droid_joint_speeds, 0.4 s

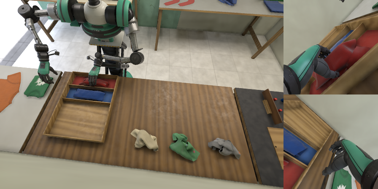R joints 50 88 -60 128 48 -48 51, 450 -298 175, 10 2 -99, 99 8 10, 72, tips 13 -7 124, 22 80 126, 4 81 125, -13 79 122, -28 80 109. L joints 51 24 -102 117 -19 -88 90, 361 -53 49, 40 -2 -91, -89 22 -40, 70, tips 18 -2 125, 21 -92 128, 4 -84 127, -13 -82 122, -28 -84 109. Torso joints 311. Base. Camera 930 423 962, -47 -5 -88, -11 99 1

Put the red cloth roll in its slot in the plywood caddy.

[0.00, 0.00, 0.00, 0.00, 0.00, 0.00, 0.00, 0.24, 0.000, 0.000, 0.000, 0.000, 0.000, 0.000, 0.000, 0.000, 0.000, 0.000, 0.000, 0.000, 0.000, 0.000, 0.000, 0.06, 0.03, 0.07, 0.04, 0.04, 0.02, -0.06, 0.42, 0.000, 0.000, 0.000, 0.000, 0.000, 0.000, 0.000, 0.000, 0.000, 0.000, -0.004, 0.000, 0.000, 0.000, 0.000, 0.000, 0.000, 0.000, 0.000]
